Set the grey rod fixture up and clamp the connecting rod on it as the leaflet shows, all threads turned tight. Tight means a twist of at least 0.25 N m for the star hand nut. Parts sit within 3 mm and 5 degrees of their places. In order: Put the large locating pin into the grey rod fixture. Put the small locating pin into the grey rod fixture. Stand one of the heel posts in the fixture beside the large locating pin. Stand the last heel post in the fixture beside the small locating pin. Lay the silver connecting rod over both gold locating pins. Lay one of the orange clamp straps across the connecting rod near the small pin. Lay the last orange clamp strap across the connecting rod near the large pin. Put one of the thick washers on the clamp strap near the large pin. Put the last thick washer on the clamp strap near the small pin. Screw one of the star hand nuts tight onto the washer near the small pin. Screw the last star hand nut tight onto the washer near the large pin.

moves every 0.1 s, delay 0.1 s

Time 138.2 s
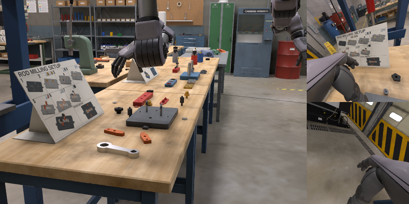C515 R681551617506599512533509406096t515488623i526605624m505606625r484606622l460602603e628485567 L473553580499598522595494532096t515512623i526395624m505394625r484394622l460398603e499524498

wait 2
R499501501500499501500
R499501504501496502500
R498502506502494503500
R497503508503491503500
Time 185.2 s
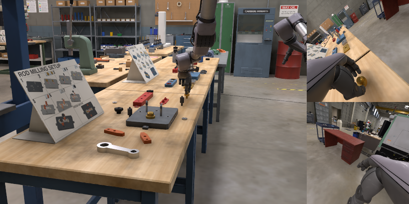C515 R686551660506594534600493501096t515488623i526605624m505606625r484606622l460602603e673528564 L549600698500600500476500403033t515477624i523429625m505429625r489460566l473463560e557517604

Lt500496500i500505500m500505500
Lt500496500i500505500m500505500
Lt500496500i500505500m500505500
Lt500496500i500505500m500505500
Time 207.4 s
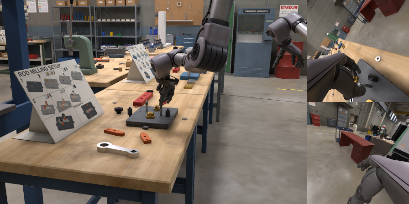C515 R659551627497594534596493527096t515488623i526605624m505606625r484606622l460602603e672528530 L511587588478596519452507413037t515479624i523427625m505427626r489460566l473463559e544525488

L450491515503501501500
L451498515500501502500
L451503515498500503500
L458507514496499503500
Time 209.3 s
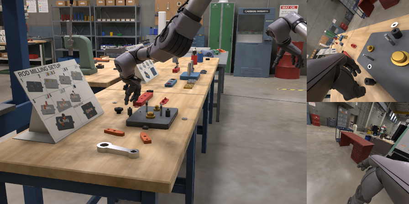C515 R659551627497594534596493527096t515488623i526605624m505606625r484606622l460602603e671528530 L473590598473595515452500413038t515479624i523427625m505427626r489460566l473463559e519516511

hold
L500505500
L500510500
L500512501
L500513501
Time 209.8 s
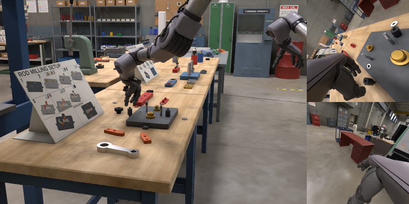C515 R659551627497594534596493527096t515488623i526605624m505606625r484606622l460602603e671528530 L473592598473595515452500413038t515479624i523427625m505427626r489460566l473463559e520516513

L500513501
L500513500
L500510500
L500507499
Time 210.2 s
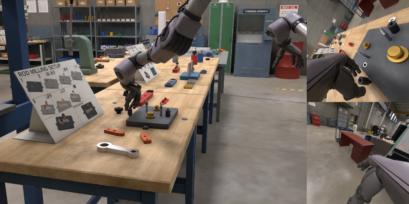C515 R659551627497594534596493527096t515488623i526605624m505606625r484606622l460602603e671528530 L473598598473595515452500413038t515479624i523427625m505427626r489460566l473463559e520515517

L500503500500501500500
hold
hold
L500500499
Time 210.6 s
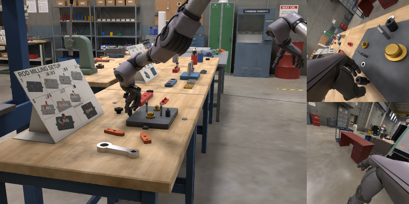C515 R659551627497594534596493527096t515488623i526605624m505606625r484606622l460602603e671528530 L473600598473595515451500413038t515479624i523427625m505427626r489460566l473463559e520514519

Lt500498500i500502500m500503500
Lt500494500i500505500m500506500
hold
Lt500495500i500505500m500506500
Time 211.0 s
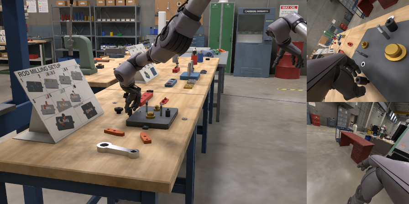C515 R659551627497594534596493527096t515488623i526605624m505606625r484606622l460602603e671528530 L473600598473595515451500413033t515477624i523429625m505430626r489460566l473463559e520514519

Lt500496500i500505500m500506500
Lt500496500i500505500m500506500
Lt500496500i500505500m500506500
Lt500496500i500505500m500506500
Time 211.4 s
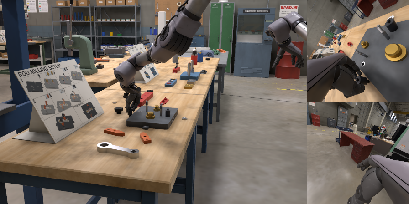C515 R659551627497594534596493527096t515488623i526605624m505606625r484606622l460602603e671528530 L473600598473595515451500413020t515472624i522435625m505437626r489460566l473463559e520514519

Lt500501500i500505500m500506499
Lt501495498i500502499m500503498
Lt502485496i500504498m500505497r500500498l500499499
Lt502477492i499507497m500507496r500500497l500500497
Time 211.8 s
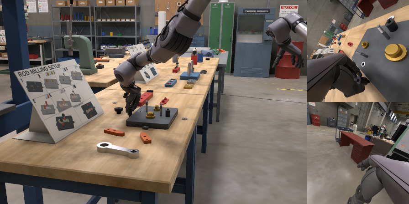C515 R659551627497594534596493527096t515488623i526605624m505606625r484606622l460602603e671528530 L473600598473595515451500413017t515472625i522439626m505442626r489460566l473463559e520514519

Lt502478493i499509497m500509496
L500495500i499511496m500510495r500500497l500500498
L501489501r500500497l500500498
L504482503500499500500l500500498
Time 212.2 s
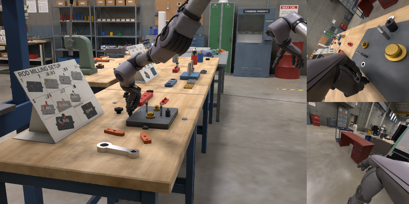C515 R659551627497594534596493527096t515488623i526605624m505606625r484606622l460602603e671528530 L473600598473595515451500413014t515468624i522438625m505441625r489460563l473463556e520515518

L510477505r500500497l500500498
L518480509500499500500
L524488513r500499497l500499498
L522497512500499500500
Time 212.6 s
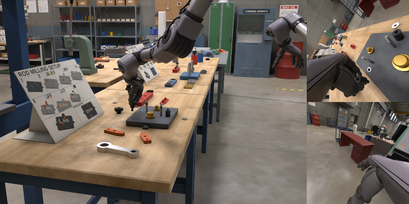C515 R659551627497594534596493527096t515488623i526605624m505606625r484606622l460602603e671528530 L477591600473595515452500412014t515468624i522438625m505441625r489460559l473462554e522517513

L515502508
L508503505t501480493r500499499l500499499
L504503503
hold
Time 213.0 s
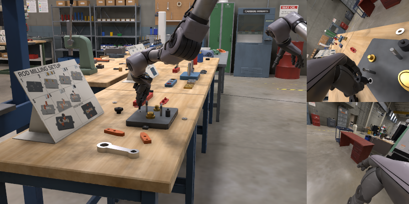C515 R659551627497594534596493527096t515488623i526605624m505606625r484606622l460602603e671528530 L485591604472595514453500412014t515468624i522438625m505441625r488459557l473461552e528519514

L500500500m500510496r500499499l500499499
hold
hold
L500500500
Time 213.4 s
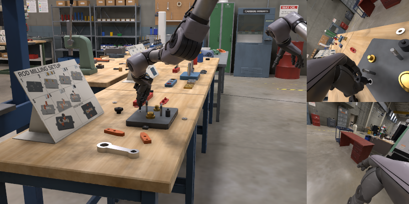C515 R659551627497594534596493527096t515488623i526605624m505606625r484606622l460602603e671528530 L485591605472595515453500412014t514468624i522438625m505441625r488457556l472460551e528519515

hold
hold
L499502500500500497500
L499505500501500495500
L498507500501500496500
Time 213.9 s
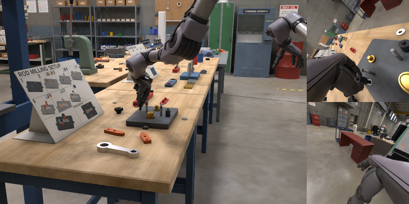C515 R659551627497594534596493527096t515488623i526605624m505606625r484606622l460602603e671528530 L485592605475596515453501412014t514468624i522438625m505441626r488457556l472460551e527519515

L500509500
L500509501
L500509500
L500508500
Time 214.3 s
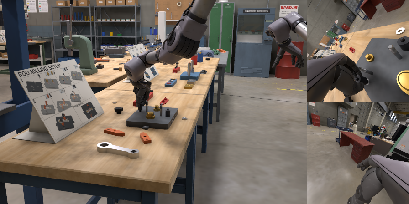C515 R659551627497594534596493527096t515488623i526605624m505606625r484606622l460602603e671528530 L485596605478596516453503412014t514468624i522438625m505441626r488457556l472460551e526518518

L500507500
L500504500
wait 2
Lt501490498i500505499m500505498
Lt501500500i500501500m500501500
Lt500501500i500499500m500499500
hold
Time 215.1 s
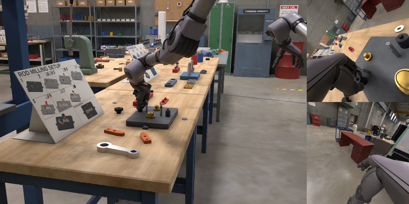C515 R659551627497594534596493527096t515488623i526605624m505606625r484606622l460602603e671528530 L485598605478596516453503412016t515470624i522438625m505441626r488457556l472460551e526517520

Lt500500499i500499500m500499500
Lt500501500i500499500m500499500
Lt500505500i500495500m500495500r500500501
Lt500508500i501491500m500488499r500502505l500501504
Lt501506500i501493500r500501505
Lt501502500i500497500m500494499r500501505l500501504
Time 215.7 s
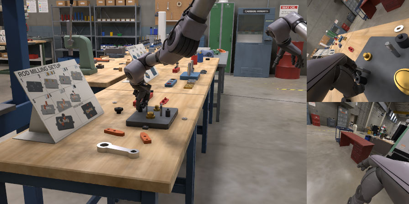C515 R659551627497594534596493527096t515488623i526605624m505606625r484606622l460602603e671528530 L485598605478596516453503412027t514475624i522432625m505434626r488458557l472460552e526517520

Lr500501505l500501504
Lm500501500r500501505l500501504
hold
Ll500501502
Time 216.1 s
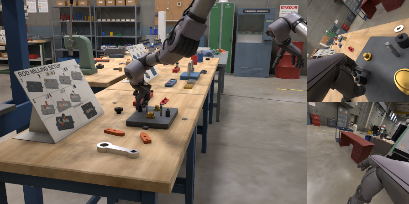C515 R659551627497594534596493527096t515488623i526605624m505606625r484606622l460602603e671528530 L485598605478596516453503412033t515477624i523429625m505428625r489460564l473462557e526517520

hold
L500499500l500500501
L500496500
L500492500
L500485499
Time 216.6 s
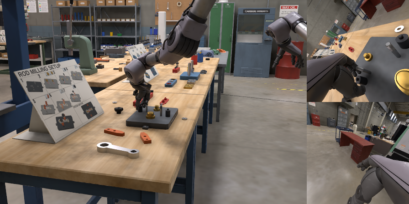C515 R659551627497594534596493527096t515488623i526605624m505606625r484606622l460602603e671528530 L485598605478596516453503412033t515477624i523429625m505429625r489460566l473462560e526518519

L500474499
L497469488499499499500t500505500i500496500m500496500
L494472470498499497500
L492479455498500497500i500496500
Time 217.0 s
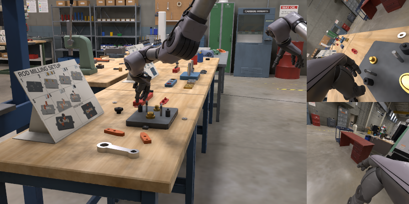C515 R659551627497594534596493527096t515488623i526605624m505606625r484606622l460602603e672528530 L485587603478596515453503412034t515478624i523428625m505428625r489460566l473462560e525519511

L492486449498500496500
L492493448498500495500
L491497447497500495500
L490501446497500496500
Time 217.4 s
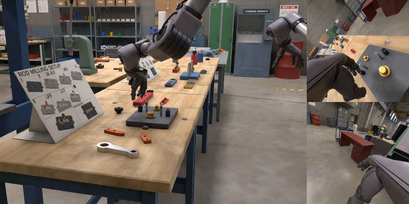C515 R659551627497594534596494527096t515488623i526605624m505606625r484606622l460602603e672528530 L482581582483598512454503411042t515482624i523425625m505425625r489460566l473462560e515514488

L491502446498499496500
L491504447498499496500
L491505447497500496500
L491506447497500496500
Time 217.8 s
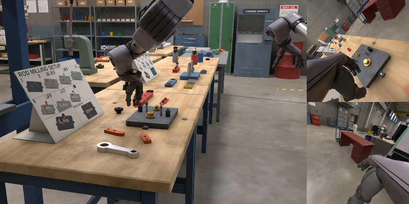C515 R659551627497594534596494527096t515488623i526605624m505606625r484606622l460602603e672528530 L479581558488599508455502411042t515482624i523425625m505425625r489460566l473462560e505499468

L491508447497500496500
L491510448498500496500
L491511448498499496500
L491513447497499496500
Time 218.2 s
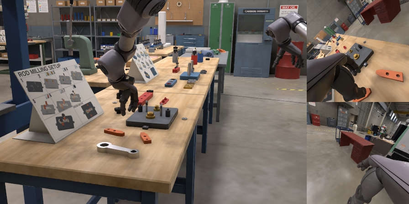C515 R659551627497594534596494527096t515488623i526605624m505606625r484606622l460602603e672528530 L476584538493600505455501411042t515482624i523425625m505425625r489460566l473462560e496483460

L492515448497500496500
L493516452498500497500
L493518457498500497500
L494518465
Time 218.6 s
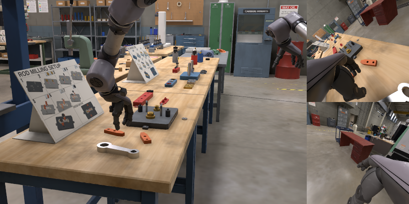C515 R659551627497594534596493527096t515488623i526605624m505606625r484606622l460602603e672528530 L473590515498600502456501410042t515482624i523425625m505425625r489460566l473462560e495478458

L496516476499500499500
L498513483
L499509490
L499505495
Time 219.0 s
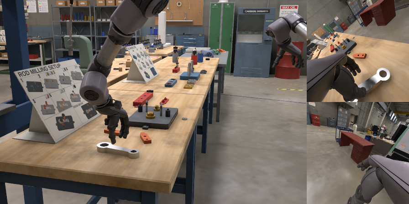C515 R659551627497594534596493527096t515488623i526605624m505606625r484606622l460602603e671528530 L471598500500600501456501410042t515482624i523425625m505425625r489460566l473462560e499484457

hold
hold
hold
hold
hold
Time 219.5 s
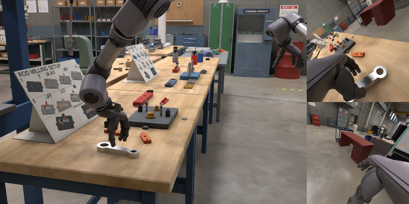C515 R659551627497594534596493527096t515488623i526605624m505606625r484606622l460602603e671528530 L471599499500600500456500410042t515482624i523425625m505425625r489460566l473462560e500486458

L499505500
L498511500
L499514500499500500500
L499514500
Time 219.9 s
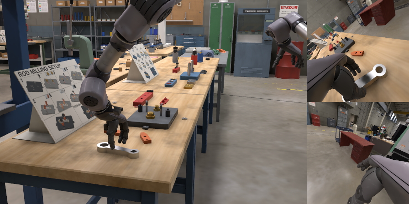C515 R659551627497594534596493527096t515488623i526605624m505606625r484606622l460602603e671528530 L471602499500600500456500410042t515482624i523425625m505425625r489460566l473462560e501489459

L499511500
L500507500
hold
L500501500
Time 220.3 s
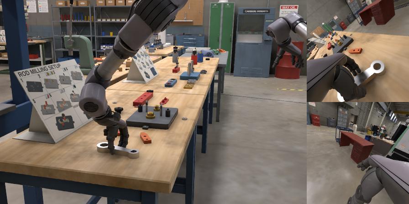C515 R659551627497594534596493527096t515488623i526605624m505606625r484606622l460602603e671528530 L471607499500600500456500410042t515482624i523425625m505425625r489460566l473462560e503494463

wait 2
Lt500498500i500502500m500501500
Lt500495500i500505500m500504500
hold
Lt500496500i500505500m500504500
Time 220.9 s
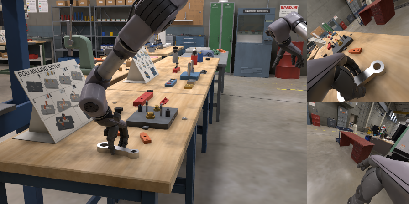C515 R659551627497594534596493527096t515488623i526605624m505606625r484606622l460602603e671528530 L470607499500600499456499410037t515479624i523428625m505427625r489460566l473462560e503495463

Lt500497500i500505500m500504500
Lt500497500i500505500m500504500
Lt500497500i500505500m500504500
Lt500497500i500505500m500504500
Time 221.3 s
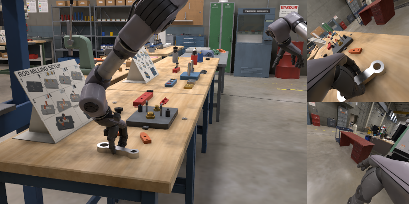C515 R659551627497594534596493527096t515488623i526605624m505606625r484606622l460602603e671528530 L470607499500600499456499410028t515475624i522433625m505432625r489460566l473462560e503495463

Lt500497500i500500499m500505500
Lt500494499i500503499m500502499l500500499
Lt502481494i499510497m500508496r500500498l500500498
Lt503469488i499516495m500514493r500500497l500500497
L500499500t504467487i499517494m500515493
L500495501i499518494m500516494r500500497l500500498
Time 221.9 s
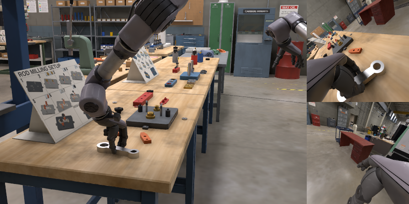C515 R659551627497594534596493527096t515488623i526605624m505606625r484606622l460602603e671528530 L470607499500600499456499410023t515472624i522435625m505434625r489460565l473462558e503495463

L500489504501500499500m500516493r500500497l500500498
L504484513503500498500l500500498
L509481524504501498500r500500497l500500498
L517478532505503496500
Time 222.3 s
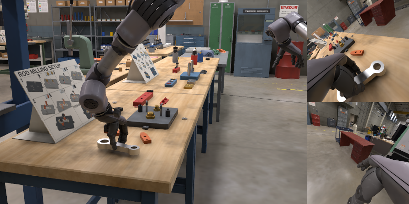C515 R659551627497594534596493527096t515488623i526605624m505606625r484606622l460602603e671528530 L471603501501600501456502410022t515472624i522436625m505435625r489460560l473462555e502491461

L524476536505503494500r500499497l500499498
L529478533504503493500
L535479530503503492500
L538481526501503491500r500499499l500499498
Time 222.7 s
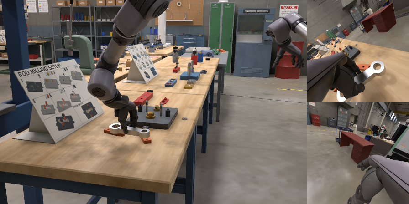C515 R659551627497594534596493527096t515488623i526605624m505606625r484606622l460602603e671528530 L481593516509599508453511413022t515472624i522436625m505435625r488459557l473461553e498485458

L540481525500503490500
L542482523499503490500
L542484521498502490500
L542485522495501491500
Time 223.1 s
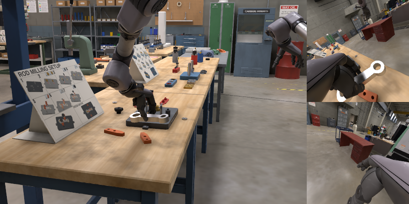C515 R659551627497594534596493527096t515488623i526605624m505606625r484606622l460602603e671528530 L499585528523597507451518415022t515472624i522436625m505435625r488458556l472461551e498483457

L541486525493500493500
L534490532489496496500
L523494536487491500500
L508497539486484504500
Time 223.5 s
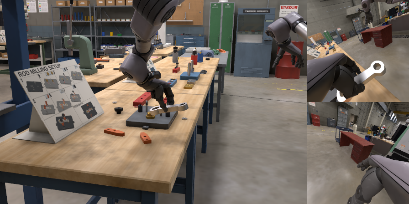C515 R659551627497594534596493527096t515488623i526605624m505606625r484606622l460602603e671528530 L516580539533594497453513413022t515472624i522436625m505435625r488458556l472461551e505491457

L495500538487480508500
L488501536489477509500
L486500532491475509500
L483500529492474509500
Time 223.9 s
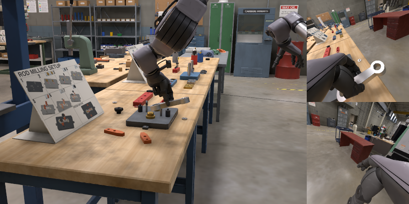C515 R659551627497594534596493527096t515488623i526605624m505606625r484606622l460602603e671528530 L516579555528595487479493403022t515472624i522436625m505435625r488458556l472461551e518508464

L483499528493473509500
L483498527494472508500
L484498526495471507500
L485497524496471508500
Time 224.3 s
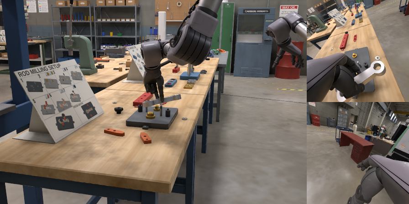C515 R659551627497594534596493527096t515488623i526605624m505606625r484606622l460602603e671528530 L509579566523596486515482403022t515472624i522436625m505435625r488458556l472461551e530518475

L487496523496471508500
L489495523497470507500
L490495523499469508500
L493495522500469509500
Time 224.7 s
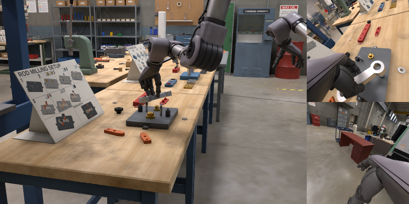C515 R659551627497594534596493527096t515488623i526605624m505606625r484606622l460602603e671528530 L502577578519598490562480424022t515472624i522436625m505435625r488458556l472461551e541525489

L497496523500470509500
L500500525501472509500
L502507526502475510500
L504520520502482508500
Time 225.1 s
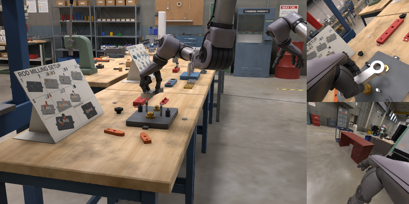C515 R659551627497594534596493527096t515488623i526605624m505606625r484606622l460602603e671528530 L499576588509600497591490460022t515472624i522436625m505435625r488458556l472461551e553527506

L504532513502490505500
L501532505
L500525500500499501500t505467486m500515494r500499499l500499500
L499517499
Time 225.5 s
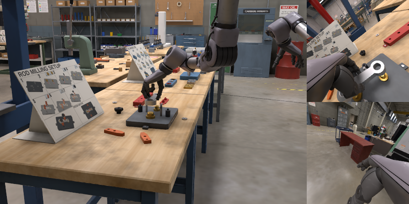C515 R659551627497594534596493527096t515488623i526605624m505606625r484606622l460602603e671528530 L500586595502600501597499477022t515472624i522436625m505435625r488458556l472461551e558526516

L500511499
hold
hold
hold
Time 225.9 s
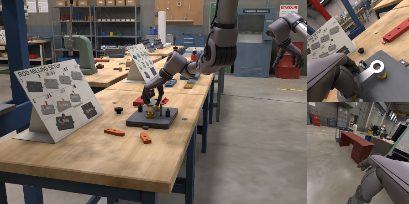C515 R659551627497594534596493527096t515488623i526605624m505606625r484606622l460602603e671528530 L500592595501600501597499478022t515472624i522435625m505434625r488457555l472460551e558526517

hold
L500500500
hold
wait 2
L499502500499501500500
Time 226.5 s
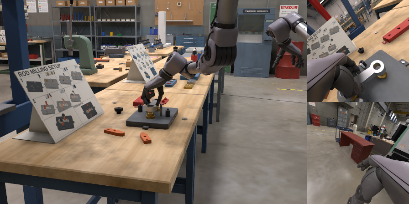C515 R659551627497594534596493527096t515488623i526605624m505606625r484606622l460602603e671528530 L500592595501600500597499478022t515472624i522435625m505434625r488457555l472460551e558526516

L499505499499502500500
L499507499
L500508499
L500508500
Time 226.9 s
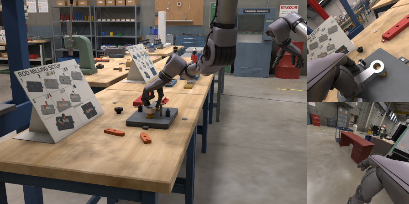C515 R659551627497594534596493527096t515488623i526605624m505606625r484606622l460602603e671528530 L500595594501600499597499476022t515472624i522435625m505434625r488457555l472460551e557526517

L500508500
L500508499
L500506500
hold
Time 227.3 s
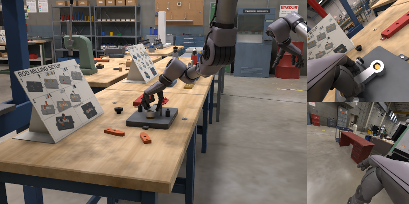C515 R659551627497594534596493527096t515488623i526605624m505606625r484606622l460602603e671528530 L500598594501600500597499476022t516472624i522435625m505434625r488457555l472460551e557526518

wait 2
L500502500t502481494i499510497m500509497
Lt500498500i500501500m500501500
Lt500501500i500499500m500499500
hold
Li500499500m500499500
